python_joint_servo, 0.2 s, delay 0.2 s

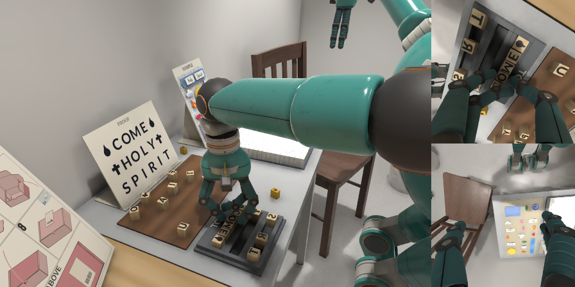R joints 154 90 -77 127 134 -104 -14, 328 -216 1043, 0 0 -100, 0 100 0, 126, tips 0 -75 146, 12 74 147, -12 74 147. L joints 141 111 -117 116 -79 82 55, 404 427 816, -8 1 -100, 90 43 -6, 7, tips 0 19 145, 12 -19 146, -12 11 130. Torso joints 329. Base. Camera 195 842 1223, 43 -77 -47, -88 -47 -4
right.servo_j([2.693, 1.576, -1.340, 2.212, 2.332, -1.817, -0.253])
right.gripper.move(0.126)
right.move_thumb(0.000, -0.075, 0.146)
right.move_index(0.012, 0.074, 0.147)
right.move_middle(-0.012, 0.074, 0.147)
left.servo_j([2.453, 1.941, -2.035, 2.031, -1.387, 1.432, 0.955])
left.gripper.move(0.007)
left.move_thumb(0.000, 0.019, 0.145)
left.move_index(0.012, -0.019, 0.146)
left.move_middle(-0.012, 0.011, 0.130)
torso.move(0.329)
base.move(0.000, 0.000, 0.000)

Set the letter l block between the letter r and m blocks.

right.servo_j([2.692, 1.576, -1.340, 2.211, 2.331, -1.817, -0.254])
left.servo_j([2.468, 1.892, -1.979, 2.002, -1.354, 1.472, 0.874])
left.move_thumb(0.000, 0.020, 0.145)
left.move_index(0.012, -0.020, 0.146)
